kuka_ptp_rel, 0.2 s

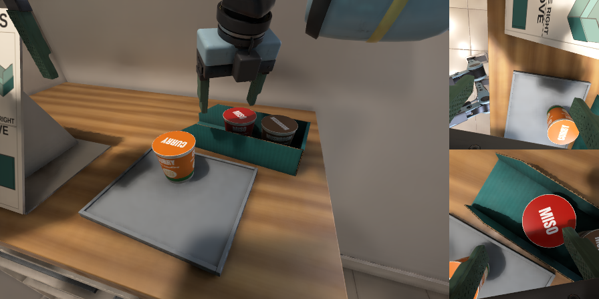R joints 155 10 -93 75 103 -84 43, 595 14 1003, 30 14 -94, 39 -92 -1, 85. L joints 169 48 -92 96 123 -115 -57, 450 274 1084, 0 0 -100, 93 -37 0, 110. Torso joints 247. Base. Head 3 38. Camera 248 4 1160, 79 4 -62, 5 -100 0

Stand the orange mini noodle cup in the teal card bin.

R: PTP_REL {A1 -0.51, A2 1.08, A3 4.21, A4 10.96, A5 -6.67, A6 1.31, A7 11.07}
R: GRIP(88.4)
L: PTP_REL {A1 0.16, A2 -0.08, A3 0.06, A4 -0.15, A5 0.08, A6 -0.15, A7 0.01}
SET_torso({t1 -1.2})
